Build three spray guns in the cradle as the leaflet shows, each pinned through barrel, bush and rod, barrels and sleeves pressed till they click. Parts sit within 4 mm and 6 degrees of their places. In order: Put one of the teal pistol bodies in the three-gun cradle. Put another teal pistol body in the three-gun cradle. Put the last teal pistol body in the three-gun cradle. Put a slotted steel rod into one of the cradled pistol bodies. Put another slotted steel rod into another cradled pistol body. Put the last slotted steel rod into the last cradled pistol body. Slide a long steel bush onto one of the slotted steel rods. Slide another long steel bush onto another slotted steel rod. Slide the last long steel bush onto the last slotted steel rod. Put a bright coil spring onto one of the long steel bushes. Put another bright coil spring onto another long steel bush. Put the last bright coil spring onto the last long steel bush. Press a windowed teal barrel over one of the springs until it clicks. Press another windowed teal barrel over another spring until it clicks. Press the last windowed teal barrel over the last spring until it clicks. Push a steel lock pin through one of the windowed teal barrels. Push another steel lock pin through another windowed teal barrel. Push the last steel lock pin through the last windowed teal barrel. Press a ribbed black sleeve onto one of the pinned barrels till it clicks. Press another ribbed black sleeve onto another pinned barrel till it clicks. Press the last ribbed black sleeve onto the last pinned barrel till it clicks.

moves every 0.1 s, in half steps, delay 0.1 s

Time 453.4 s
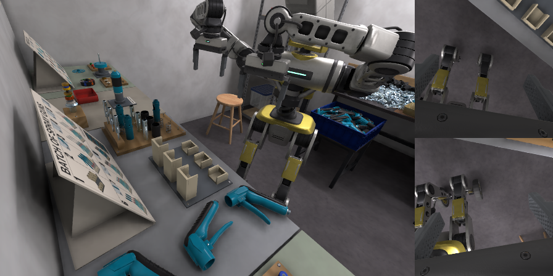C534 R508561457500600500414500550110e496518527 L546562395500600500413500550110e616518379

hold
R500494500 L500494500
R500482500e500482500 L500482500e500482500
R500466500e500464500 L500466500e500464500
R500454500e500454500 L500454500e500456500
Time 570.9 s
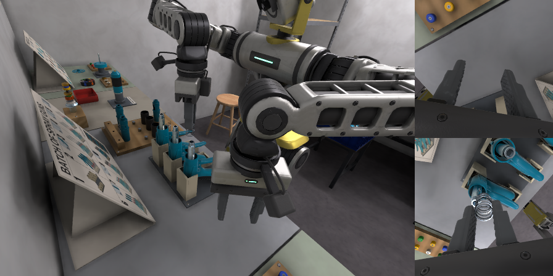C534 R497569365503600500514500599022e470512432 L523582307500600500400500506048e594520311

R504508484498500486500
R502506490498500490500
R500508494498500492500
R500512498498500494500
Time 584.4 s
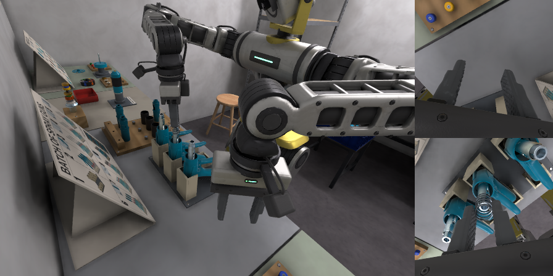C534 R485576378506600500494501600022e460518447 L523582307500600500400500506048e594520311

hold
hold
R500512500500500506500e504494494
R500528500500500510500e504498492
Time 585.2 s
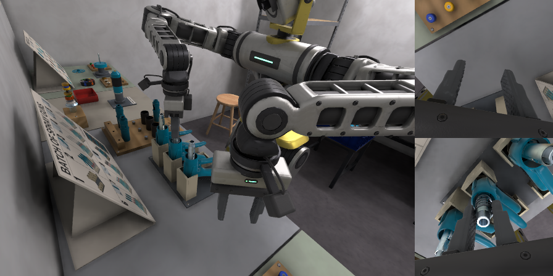C534 R485586378500600499494501600022e461519446 L523582307500600500400500506048e594520311

R500516500e500508496
R500504500
hold
hold
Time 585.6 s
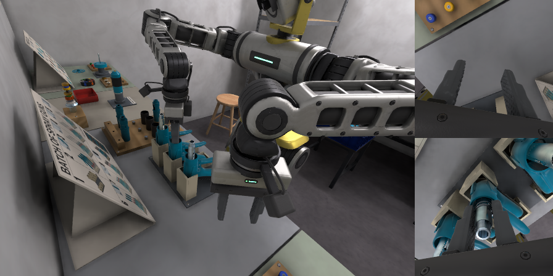C534 R485590378500600499494501600022e460522445 L523582307500600500400500506048e594520311

R500500500500500500513
hold
hold
hold
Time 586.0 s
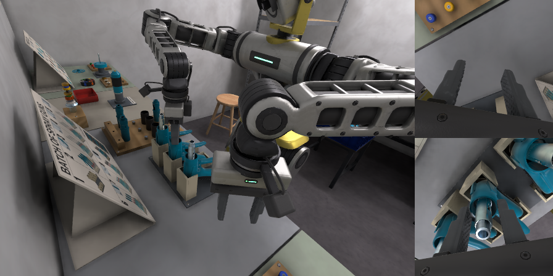C534 R485590378500600499494501600035e460522445 L523582307500600500400500506048e594520311

R500498500
R500484500
R500464500
R502434502
R504414510
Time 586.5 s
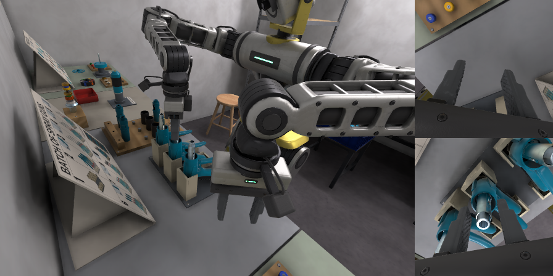C534 R485585378500600499494501600035e460520446 L523582307500600500400500506048e594520311

R498428540
R493462572502502500500
R483508592
R475546598500504500500e479520598
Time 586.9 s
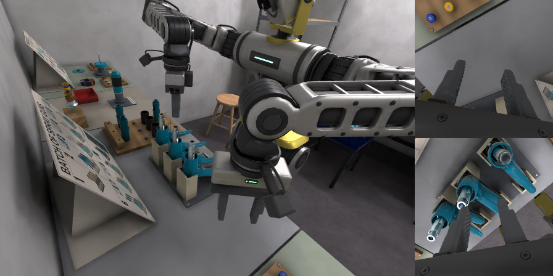C534 R485572387500600499495501600035e459514455 L523582307500600500400500506048e594520311

R473562600e485528600
R475564600502502500500e491536600
R475564600502502500500e501536600
R473562600502504500500
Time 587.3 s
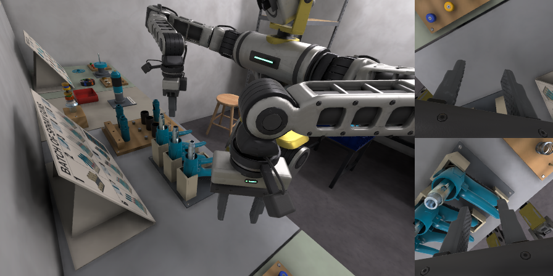C534 R478586411500600500497500600035e456520477 L523582307500600500400500506048e594520311

R473562600
R475562600500502500503
R475562592500504500500
R477560578
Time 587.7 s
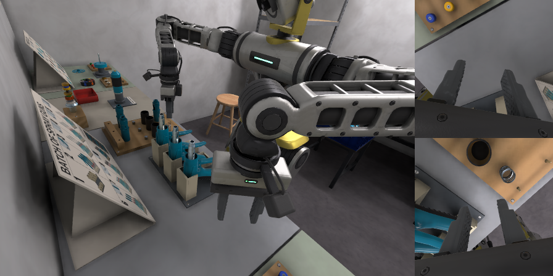C534 R472599433500600499500501600038e460529501 L522582307500600500400500506048e594520311

R482550548
R488536522
R492518506
hold
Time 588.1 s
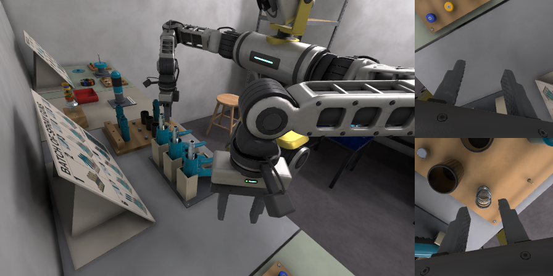C534 R469609442500600500501500600038e465534512 L523582307500600500400500505048e594520311

hold
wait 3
R502500498
hold
hold
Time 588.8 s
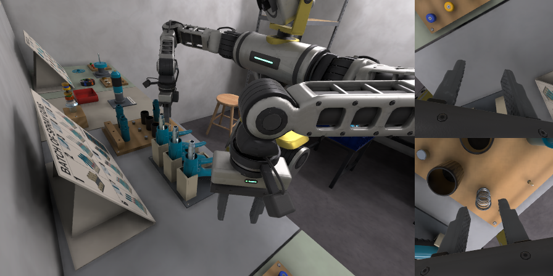C534 R469609442500600500501500600038e465534512 L523582307500600500400500506048e594520311

hold
R502514500
R502528498
R500534498
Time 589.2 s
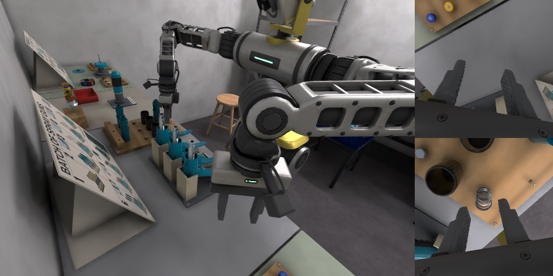C534 R469611442500600500501500600038e465535511 L523582307500600500400500506048e594520311

R500532500e490504486
R500520500
R500506500500502500500
hold
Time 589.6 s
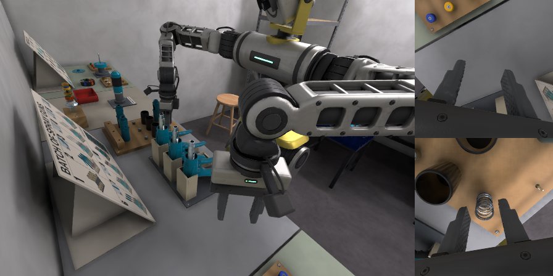C534 R469617442500600500501500600038e464536509 L522582307500600500400500506048e594520311

hold
R500498500500500500478
hold
R500500500
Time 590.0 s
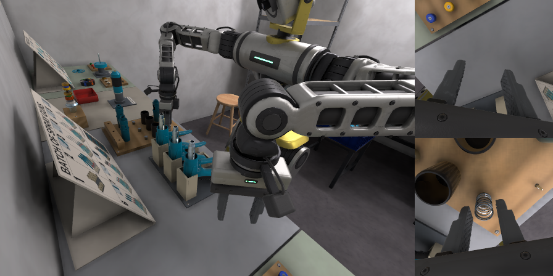C534 R469617442500600500502500600022e464536509 L523582307500600500400500506048e594520311

hold
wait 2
R500486500500500500490
R500468496
R500442486
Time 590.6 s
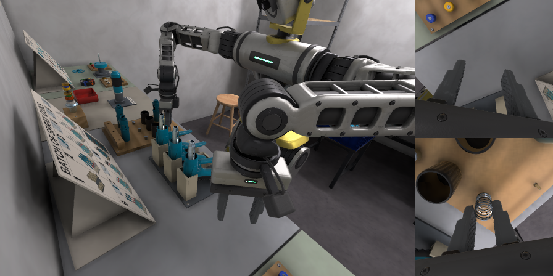C534 R469615442500600500502500600022e464535509 L522582307500600500400500506048e594520311

R500420472500502500500
R500412448502504500500
R501416428502506500500e469456432
R501420418500508500500
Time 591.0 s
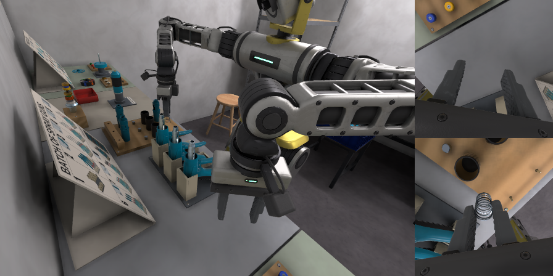C534 R469597433500600501504499600022e462531506 L523582307500600500400500506048e594520311

R501420416500508500500
R501420416500508500500
R501422416498508500500
R501428420498506500500
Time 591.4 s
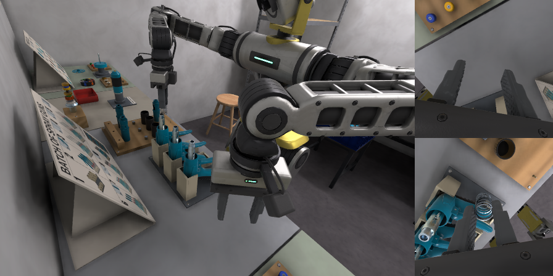C534 R470580415500600501510499600022e457521487 L522582307500600500400500506048e594520311

R501438428500506500500e503460430
R500460446
R500482468500502500500
R500494486498502500500
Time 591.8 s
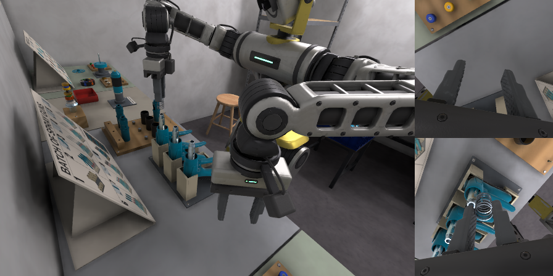C534 R470568401500600501513499599022e457513472 L523582307500600500400500506048e594520311

hold
hold
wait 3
R500502500
hold
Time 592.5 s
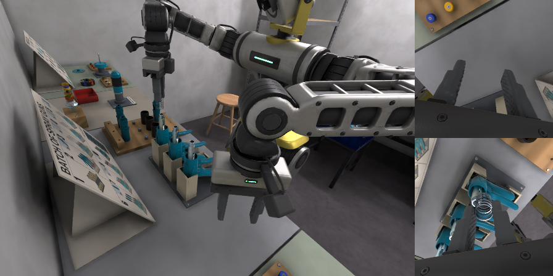C534 R470568400500600500514500599022e458513471 L523582307500600500400500506048e594520311

hold
hold
R500502498500500496500
R500504492500500492500
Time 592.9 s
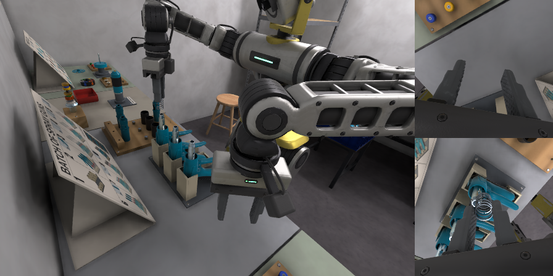C534 R470568400500600500514500599022e457513471 L523582307500600500400500506048e594520311

R502506486498500488500
R504508484496500484500
R504506486498500486500
R502504490498500490500
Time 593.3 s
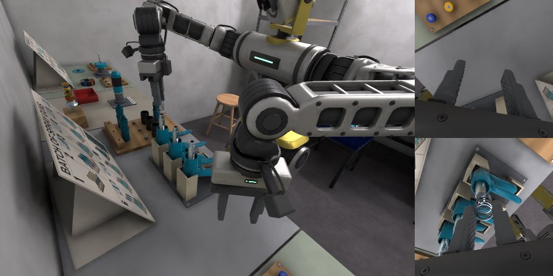C534 R471570397510599499514500599022e457515470 L523582307500600500400500506048e594520311

R502508494498500492500
R500512500
R498516500500500498500
R496518500
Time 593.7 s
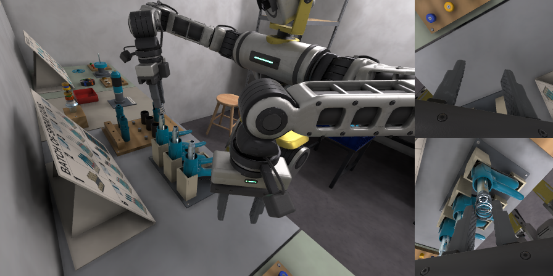C534 R471571396515599498514500599022e456517469 L523582307500600500400500506048e594520311

R496516500
R500510500
R504506500
R508506500
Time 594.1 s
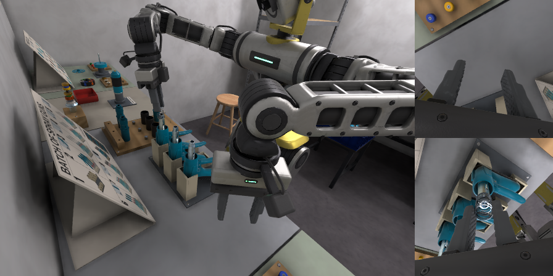C534 R471574396515599498514500599022e456519469 L523582307500600500400500506048e594520311

R508508500502500510500
R506510498502500520500
R504506498502500516500
hold
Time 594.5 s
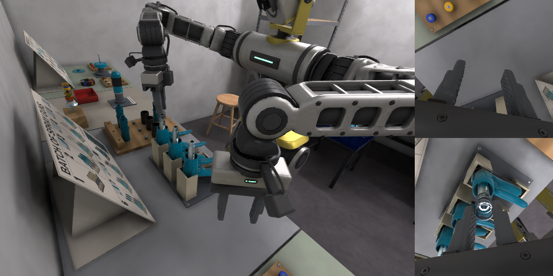C534 R472576396508600499514500599022e456518468 L523582307500600500400500506048e594520311

hold
hold
R500512500500500504500
R500528500500500508500
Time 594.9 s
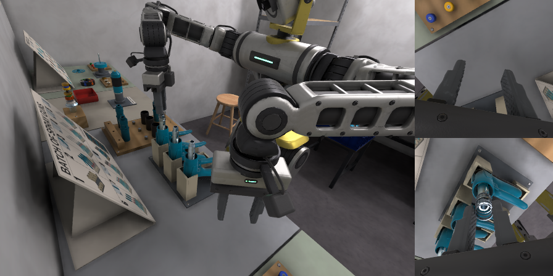C534 R472576396505600499514500599022e456517467 L522582307500600500400500506048e594520311

R502546500502500508500
R502556500e498514488
R500550500500500502500
R500534500
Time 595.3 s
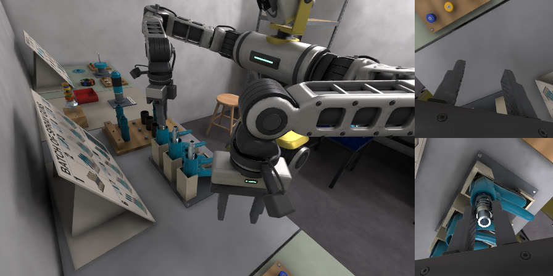C534 R472587396500600500514499599022e456520465 L523582307500600500400500506048e594520311

R500518500
hold
hold
hold
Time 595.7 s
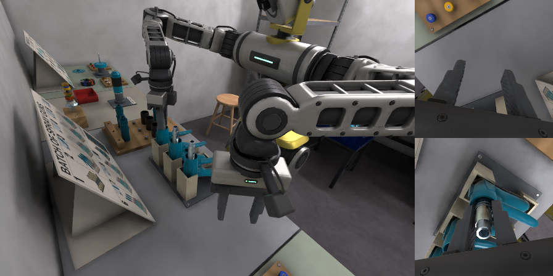C534 R472590396500600500514500599022e456522465 L523582307500600500400500506048e594520311

hold
hold
R500498500
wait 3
R500500500500500500513
hold
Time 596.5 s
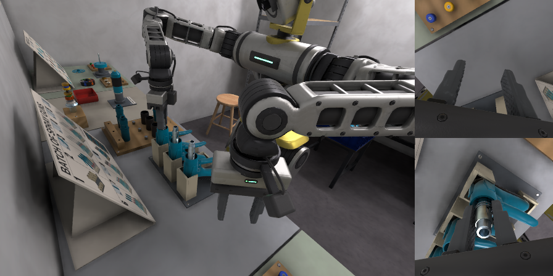C534 R472590396500600500514500599022e456521465 L523582307500600500400500506048e594520311

hold
hold
R500492500
R500476500
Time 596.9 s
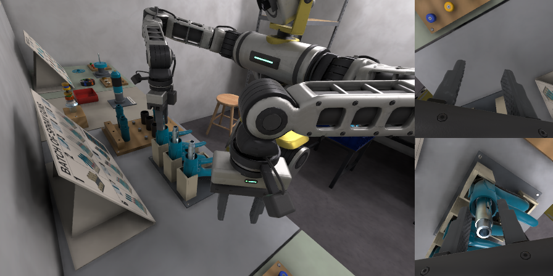C534 R472590396500600500514500599035e456521465 L523582307500600500400500506048e594520311

R498450500
R496420502
R474426514500498500503
R440464536
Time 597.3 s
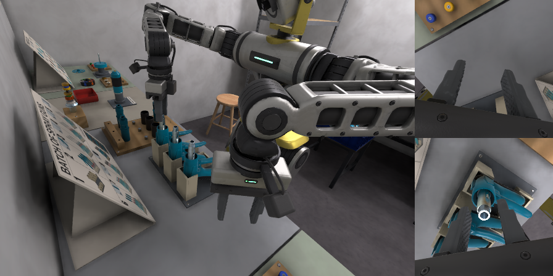C534 R472579396500600500514500599035e456517466 L522582307500600500400500506048e594520311

R414506553500496498503
R404534559e496524560
R404548559502496500503e498526550
R406550557502496502500e500528544
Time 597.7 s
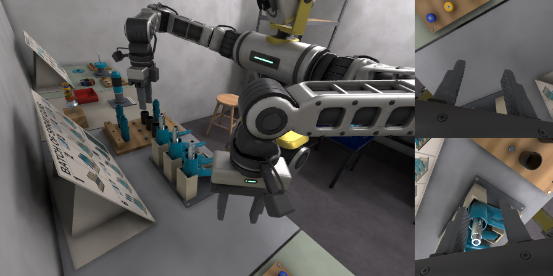C534 R458577404501600500512500599041e456519478 L522582307500600500400500506048e594520311

R410550555500496502500e500530536
R416550553e502524532
R434546541500498500500
R460536522
